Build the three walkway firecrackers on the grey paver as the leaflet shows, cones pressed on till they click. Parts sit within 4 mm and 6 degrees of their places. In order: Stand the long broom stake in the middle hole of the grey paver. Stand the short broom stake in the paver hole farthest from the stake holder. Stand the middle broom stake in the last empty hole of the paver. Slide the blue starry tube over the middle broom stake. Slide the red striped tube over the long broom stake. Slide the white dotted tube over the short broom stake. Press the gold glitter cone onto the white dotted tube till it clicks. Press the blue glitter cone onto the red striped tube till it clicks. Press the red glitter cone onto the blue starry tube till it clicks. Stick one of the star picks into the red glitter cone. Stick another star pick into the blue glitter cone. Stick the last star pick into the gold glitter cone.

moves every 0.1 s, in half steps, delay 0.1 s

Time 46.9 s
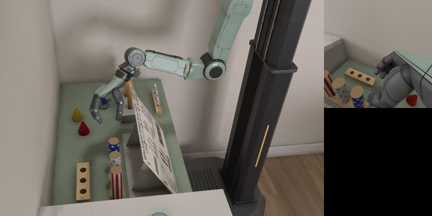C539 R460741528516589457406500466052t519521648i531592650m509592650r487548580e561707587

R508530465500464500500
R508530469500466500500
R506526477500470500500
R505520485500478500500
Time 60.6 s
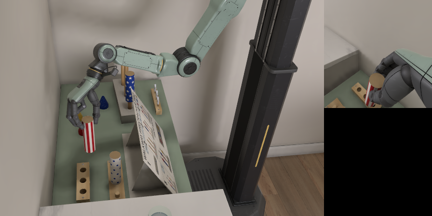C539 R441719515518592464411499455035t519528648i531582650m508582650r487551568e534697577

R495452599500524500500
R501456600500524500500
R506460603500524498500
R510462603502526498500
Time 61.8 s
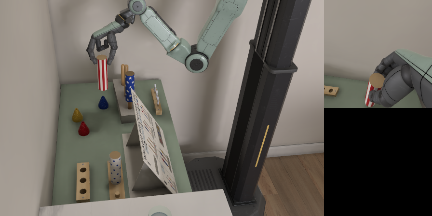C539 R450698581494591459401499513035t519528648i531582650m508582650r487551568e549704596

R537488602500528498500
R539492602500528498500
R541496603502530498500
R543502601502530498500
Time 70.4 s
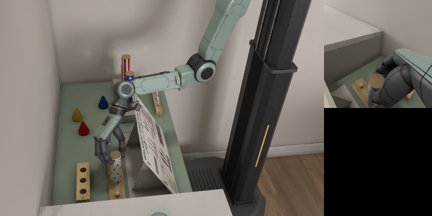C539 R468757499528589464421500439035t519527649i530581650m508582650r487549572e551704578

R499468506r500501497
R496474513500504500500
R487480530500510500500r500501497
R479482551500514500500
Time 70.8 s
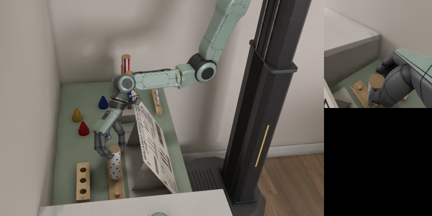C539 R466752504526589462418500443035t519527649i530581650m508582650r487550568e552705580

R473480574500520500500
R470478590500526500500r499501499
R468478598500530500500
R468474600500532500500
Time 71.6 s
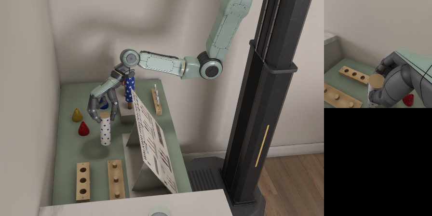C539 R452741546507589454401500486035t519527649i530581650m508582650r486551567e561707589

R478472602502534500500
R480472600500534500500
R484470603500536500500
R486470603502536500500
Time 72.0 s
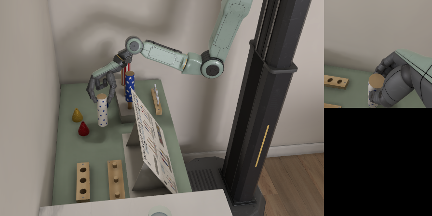C539 R447735566496588453400500509035t519527649i530581650m508582650r486551567e564708592

R488470603502536500500
R492470604502536500500
R496470603502536498500
R500470604500538498500
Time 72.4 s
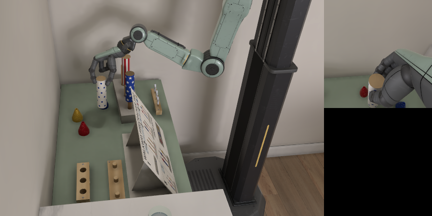C539 R445728592482588457408500539035t519527649i530581650m508582650r486551567e565708594

R504468602500538500500
R508470603502538500500
R512470602502538498500
R519472601502536498500
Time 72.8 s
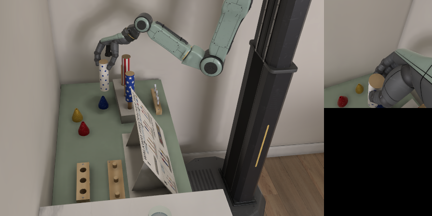C539 R446722612472588462420500561035t519527649i530581650m508582650r486551567e564708596

R525474602502536500500
R531476601502536500500
R540478596502534498500
R544482593500532498500
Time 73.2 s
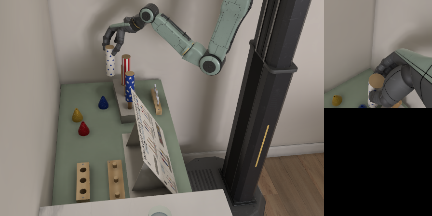C539 R454716637462589473442500581035t519527649i530581650m508582650r486551567e565708598

R546490583500528500500
R546498571502524500500
R538504551502518498500
R527506533500510498500
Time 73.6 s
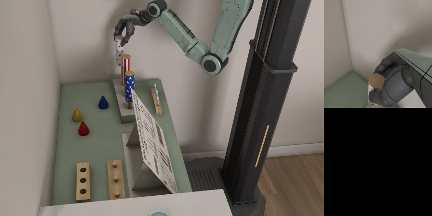C539 R462715650458588479455500589035t519527649i530581650m508582650r486551567e568708599

R514506515
hold
hold
R500500500
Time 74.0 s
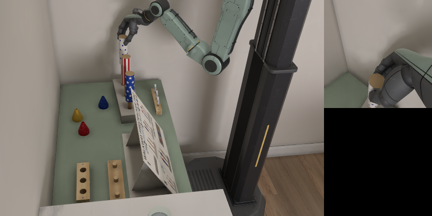C539 R464716652459589479456500590035t519527649i530581650m508582650r486551567e569708599

hold
R498504502t499510498
R493508503
R495512503
R498514502
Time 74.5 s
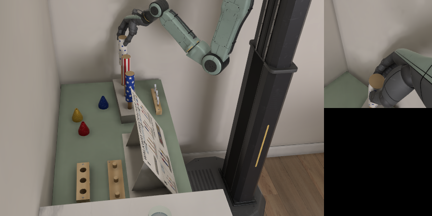C539 R463718653459589479456500590034t518527648i530581650m508582650r486551567e569708599

R500522500
R502532498
R502550498
R500566500
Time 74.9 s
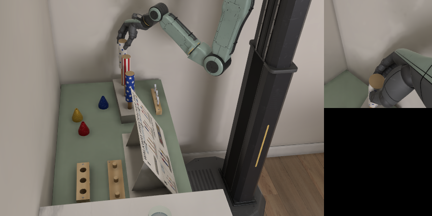C539 R463725653459589479456501590034t518527648i530581650m508582650r486551567e571709597

R500576502
R502578502
R502562500t502510498
R502540498t501508499i500496499m500496499
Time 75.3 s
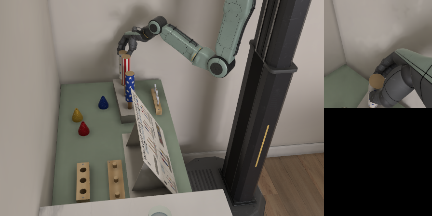C539 R463741653459589479456501590035t518527648i530581650m508582650r486551567e575709595

R500520500t500503500i500499500m500499500
R500508500t499500500i500501500m500501500
R500502500t499500500
Rt500499500i500501500m500501500
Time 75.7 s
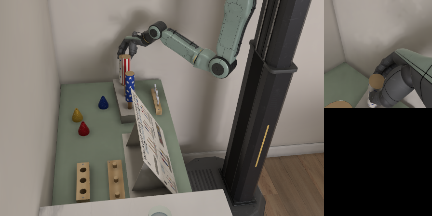C539 R463744653459589479456500590037t518526649i531582650m508583650r486551567e576709594

Ri500501500m500501500
Rt500497500i500503500m500503500
Rt500493500i500508500m500507500r500499504
Rt501494500i500509500m500508500r500499506
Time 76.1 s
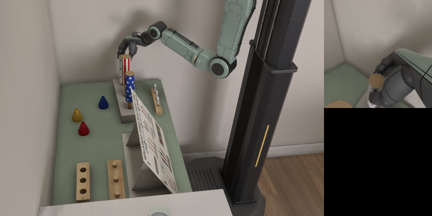C539 R463744653459589479456500590044t518523649i531586650m508587650r486551568e576709594

Rt501497500r501499506
Rt501501500r501499507
R500490500t501501500r500499506
R500470500r500499505
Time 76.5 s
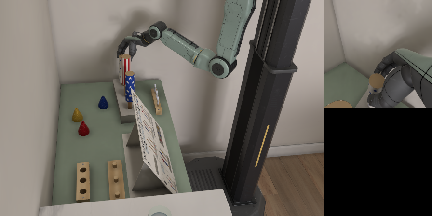C539 R463743653459589479456500590053t519520649i531592650m508592650r487549577e576709594

R496448501t501498500i500502500m500502500
R492434501
R474442497
R446464493
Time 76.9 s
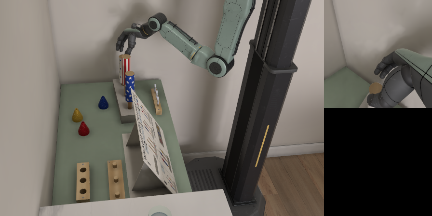C539 R461731653458589479456500590056t520519649i531594650m508594650r487549579e571709597

R424490480500498500500
R412512468500496502500
R413526454500496502500
R419530441500496502500
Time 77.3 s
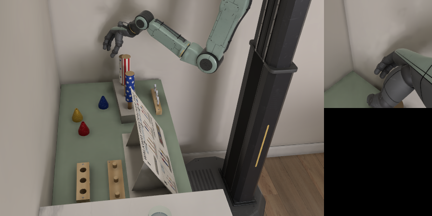C539 R442732646459588478454500589056t520519649i531594650m508594650r487549579e560707600

R427534430499496504500
R436540426499496504500
R445548421499494504500
R453552419
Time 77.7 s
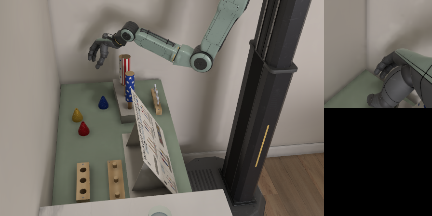C539 R427742627458588476450500587056t520519649i531594650m508594650r487549579e553705598

R461554420500496502500
R466560419498496502500
R469566421498496502500
R475570424
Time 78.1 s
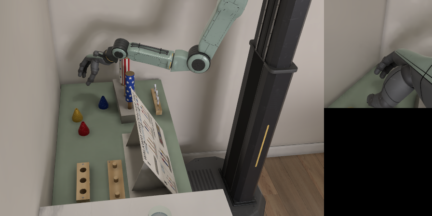C539 R419756610458587474448500586056t520519649i531594650m508594650r487549579e548704595

R480574427500498502500
R483574434500498502500
R487566449
R492552466
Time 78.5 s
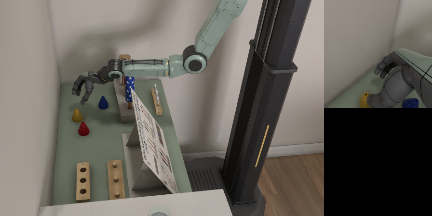C539 R416770598458587474448500585056t520519649i531594650m508594650r487549579e543702591

R497532481
R501514492500498500500
hold
hold
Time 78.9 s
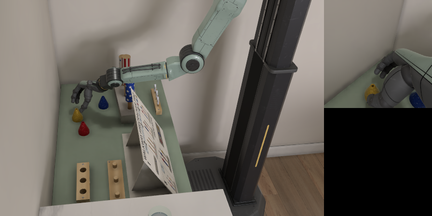C539 R415774595458587474447500585056t520519649i531594650m508594650r487549579e541702590

hold
R492514497
R487530494t500502500i500497500m500497500
R487544494t500506500i500494500m500494500
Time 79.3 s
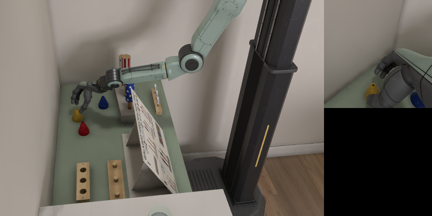C539 R414777594458587474447500585055t520519649i531593650m508594650r487549579e538700590

R492554497
R496546499t500505500i500493500m500494500
R500532500t500504500i500493500m500494500
R502514500t500504500i500493500m500494500
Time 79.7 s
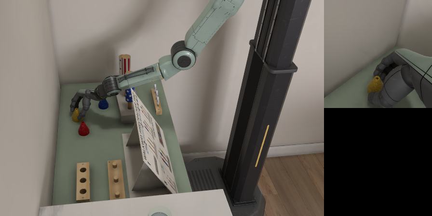C539 R413787594458587474447500585041t520525649i531585650m508586650r487549579e531697589

Rt500499500i500493500m500499500
R502502500i500493499
Ri500493499m500500499
Rt500509499i499497499m500495499
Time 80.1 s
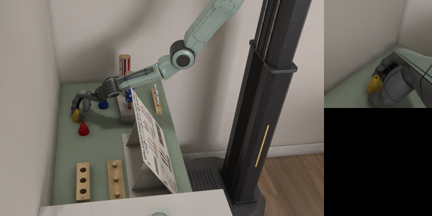C539 R413787594458587474447500585039t520523649i531578650m508585650r487549579e530696589

Rt500517497i499495498m500492497r500500496
Rt501523495i499492497m500490497
Rt501518496i499492498m500492497
R500498500r500500497
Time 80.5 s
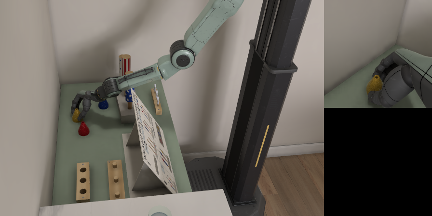C539 R413787594458587474447500585035t520526649i531578650m508583650r487549575e530696589

R500484500r500500497
R500464502t500518496m499491497r500500497
R499440508i499491497r500501497
R500426512r500501497
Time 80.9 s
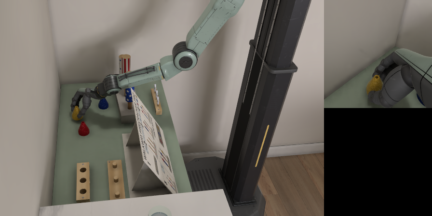C539 R413780595458587474447500585035t520527649i531578650m508583650r487549572e536699590

R502416521t501519496m500490497r500501497
R504408533r500501497
R506404546498502500500i498492498
R511408555
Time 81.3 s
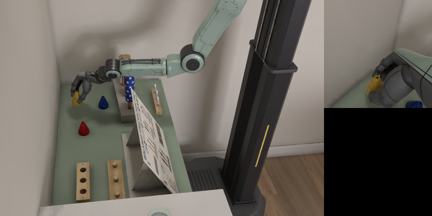C539 R414760602457587474447500585034t520526649i531578649m508583650r487551568e543702592

R517416562500502500500t502520496r500501499
R522420569
R532428573500504500500
R541436576
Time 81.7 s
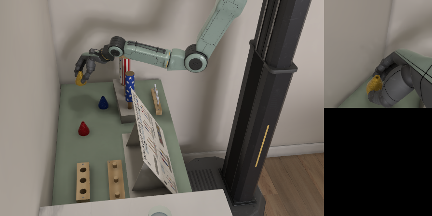C539 R419742616457586474449500586034t520527649i531578650m508583650r486551567e548704596

R550446576500504500500
R557454577500506500500
R566464575502506500500
R575474570502506500500
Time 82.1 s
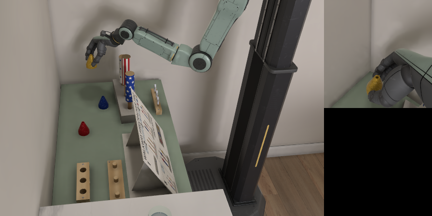C539 R434731635455586476452500588034t520527649i531578650m508583650r486551567e555706599

R582482565500504500500
R587490562500504498500
R590496554500504498500
R589504546500504500500
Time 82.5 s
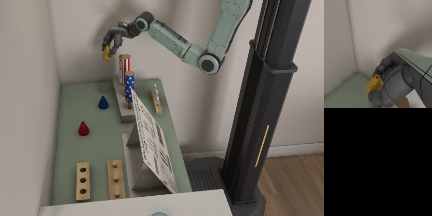C539 R453729648455586477455500589034t520527649i531578650m508583650r486551567e567708598

R575510536
R555512522
R530512511500502498500
R509506504
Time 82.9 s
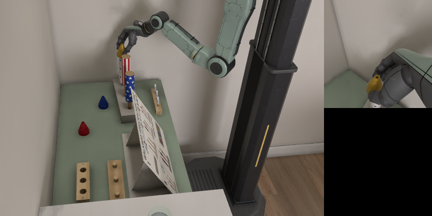C539 R463730653455586478456500590034t520527649i531578650m508583650r486551567e575709595

hold
hold
hold
R498502502501500496500
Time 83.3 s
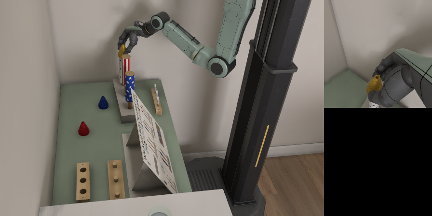C539 R464731653455587478456500590035t520527649i531578650m508583650r486551567e575709595

R495504503501500494500t500519496
R497506504501500496500
R500508502500500498500
R500512500
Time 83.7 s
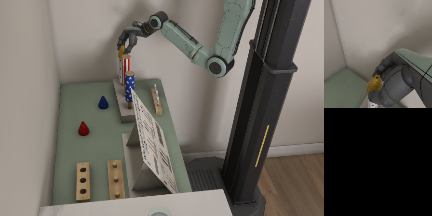C539 R463733654458588479456501590035t520527649i531578650m508583650r486551567e574709596

R500518498
R500524498
R500526498
R503532496
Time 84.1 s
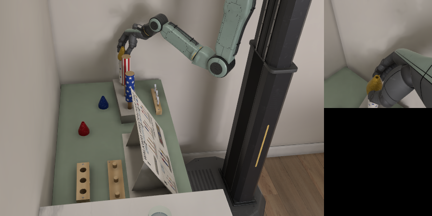C539 R463735653456588479456500590035t521526649i531578650m508583650r486551567e574709595

R503536496
R503536496
R501532496
R501522496
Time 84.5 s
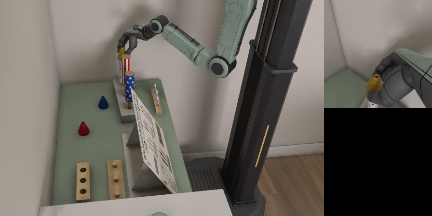C539 R463735654456587479456499590035t523526649i531578650m508583649r486551567e575709595

R500508498
R498490500
R498472500
R498462502t501520496i499490498
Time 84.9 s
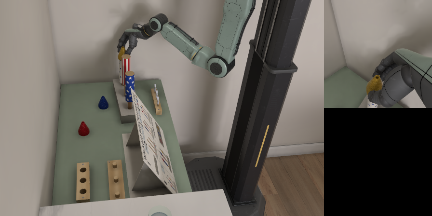C539 R463731654458588479456501590035t520527649i531578650m508583650r486551567e574709596

R500470502
R500484500
R500496500t503520495i498491497
hold
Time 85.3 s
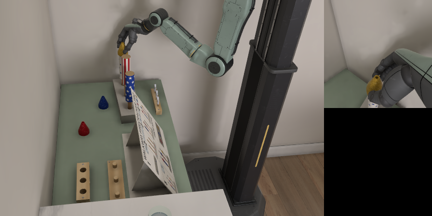C539 R463728654458588479456501590035t521526649i531578650m508583650r486551567e572709597

hold
hold
R500514500
R500528500
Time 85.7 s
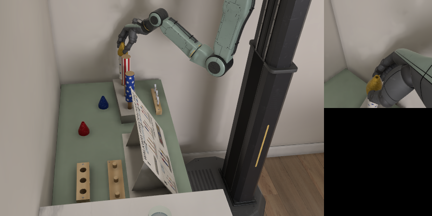C539 R463730654458588479456501590035t521527649i531578650m508583650r486551567e573709596

R500528498
R502522498t501515497i499493498m500492498
R502514498t500505499i500498499m500497499
R500508500t500499500i500501500m500501500
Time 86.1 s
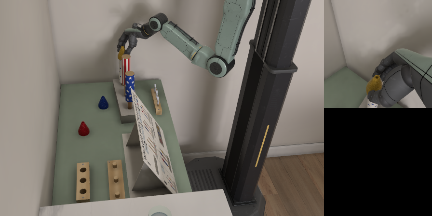C539 R463735654458588479456501590035t521526649i531579650m508583650r486551567e574709595

R500504500
Ri500501500m500501500
Rt500499500i500501500m500501500
Rt500497500i500503500m500503500
Rt499494500i499509500m500507500r500499503
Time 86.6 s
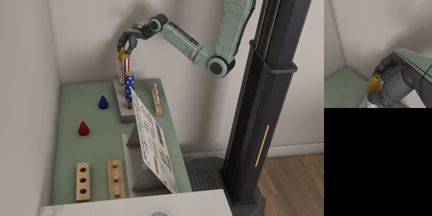C539 R463735654458588479456501590041t522523649i531581650m508585650r486551567e574709595

Rt498491500i499514500m500511500r500499506
R500498500t498495500i500510500m500507500r500499507
R500480500t499499500i500505500r500499507
R500460500m500499500r500499506
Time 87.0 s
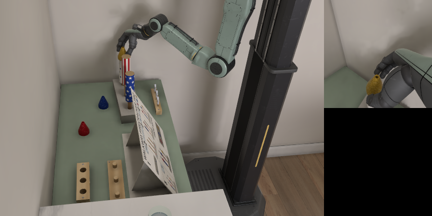C539 R463734654458588479456501590058t520517649i531594650m508595650r487550575e574709596

R500452500t500502500r500499504
R498450500r500499503
R487462494500502498500
R472478485501506496500
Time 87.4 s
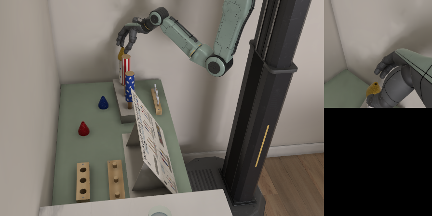C539 R463724653457588479457501590056t520518649i531594650m508594650r487549579e570709598

R452488473503514494500
R438496463504520491500
R429506453504526489500
R428514447504532487500
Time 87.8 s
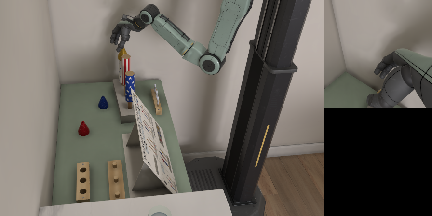C539 R450723646461591488471501596056t520518649i531594650m508594650r487548580e559707599

R434526446503534484500
R444536449503532484500
R456550450502532486500
R466564449500534486500
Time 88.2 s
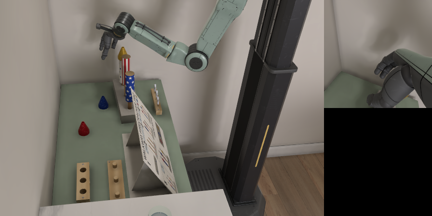C539 R439730636469595498494500600056t520519649i531594650m508594650r487548580e542702596

R482580452498530486500
R494592456498526487500
R509598463497520491500
R520598467499514494500
